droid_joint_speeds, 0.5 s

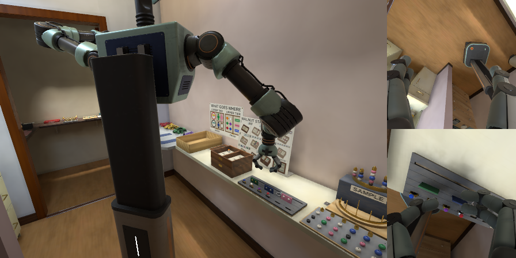R joints -20 45 96 43 -74 106, 320 -460 100, 0 0 -100, -19 -98 0, 33, tips 0 -28 129, 12 22 130, -12 22 131. L joints 12 115 104 -63 96 -78, 385 488 612, 0 0 -100, 0 -100 0, 126, tips 0 75 145, 12 -74 147, -12 -74 147. Torso joints 935. Base. Camera -590 -383 569, 91 31 -26, 31 -95 -5

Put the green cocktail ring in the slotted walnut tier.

[-0.29, 0.20, -0.31, 0.30, 0.50, 0.34, 0.79, 0.000, 0.005, 0.001, 0.000, -0.002, 0.001, 0.000, -0.005, 0.001, -0.01, 0.00, 0.00, 0.00, 0.00, 0.00, 0.00, 0.000, 0.000, 0.000, 0.000, 0.000, 0.000, 0.000, 0.000, 0.000, 0.000, 0.000, 0.000, 0.000]
